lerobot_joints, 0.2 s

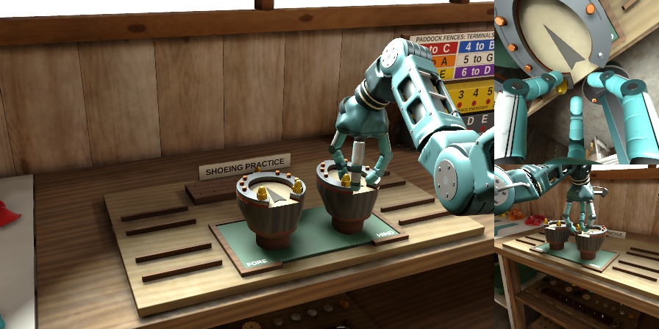R joints 8 42 78 22 -86 151, 639 -40 1031, 0 0 -100, -90 -44 0, 37, tips 0 -30 154, 22 13 152, -22 13 153. Torso joints 754. Base. Camera -138 412 1417, 89 -26 -38, -28 -96 0
{"j1.pos": 8.4, "j2.pos": 42.4, "j3.pos": 77.9, "j4.pos": 21.6, "j5.pos": -86.1, "j6.pos": 150.7, "grip.pos": 25, "thumb_x.pos": 0.0, "thumb_y.pos": -29.8, "thumb_z.pos": 153.7, "index_x.pos": 22.2, "index_y.pos": 12.8, "index_z.pos": 152.0, "middle_x.pos": -21.8, "middle_y.pos": 12.6, "middle_z.pos": 152.6, "t1.pos": 754.0, "forward.pos": 0.0, "left.pos": 0.0, "turn_left.pos": 0.0}

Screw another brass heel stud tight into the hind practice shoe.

{"j1.pos": 8.3, "j2.pos": 44.8, "j3.pos": 72.9, "j4.pos": 22.8, "j5.pos": -84.6, "j6.pos": 147.8, "grip.pos": 22, "thumb_x.pos": 0.0, "thumb_y.pos": -23.6, "thumb_z.pos": 152.0, "index_x.pos": 21.8, "index_y.pos": 12.5, "index_z.pos": 151.9, "middle_x.pos": -20.8, "middle_y.pos": 12.2, "middle_z.pos": 152.7, "t1.pos": 754.1, "forward.pos": 0.1, "left.pos": 0.0, "turn_left.pos": -0.1}
